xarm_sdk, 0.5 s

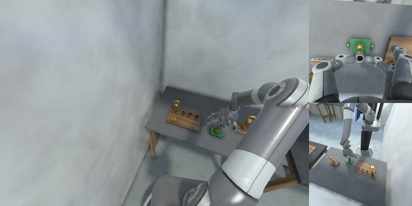R 593 -256 113, 0 0 -100, 25 97 0, 21, tips 0 -25 158, 30 95 176, 0 19 160, -30 95 176. Base. Camera 19 167 906, 68 9 -73, 13 -99 0
arm.set_servo_cartesian([593.4, -255.7, 112.8, -179.9, 0.2, 165.4])
arm.set_gripper_position(118)
arm.move_thumb(0.0, -25.0, 158.1)
arm.move_index(30.3, 94.6, 176.3)
arm.move_middle(0.0, 19.3, 160.3)
arm.move_ring(-30.3, 94.9, 176.1)
base.move(0.0, 0.0, 0.0)

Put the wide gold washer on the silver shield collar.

arm.set_gripper_position(247)
arm.move_thumb(0.0, -35.6, 158.1)
arm.move_index(30.3, 114.6, 165.3)
arm.move_middle(0.0, 32.0, 160.3)
arm.move_ring(-30.3, 115.0, 165.1)
base.move(0.2, 0.0, 0.0)
